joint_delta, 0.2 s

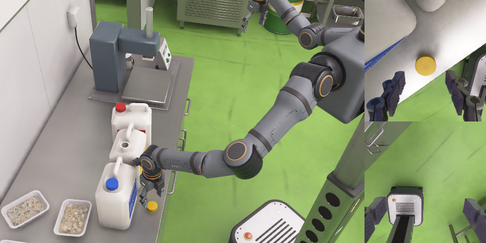R joints 57 0 59 0 -116 0, 642 -216 344, 0 0 -100, 0 -100 0, 106. L joints -18 61 70 69 -64 -15, 316 597 70, 0 -1 -100, 8 -100 1, 61. Torso joints 812. Camera -345 1098 1269, 53 -49 -70, -63 -77 6

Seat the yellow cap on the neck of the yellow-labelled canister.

R500500499500500500501 L568422426424499460500
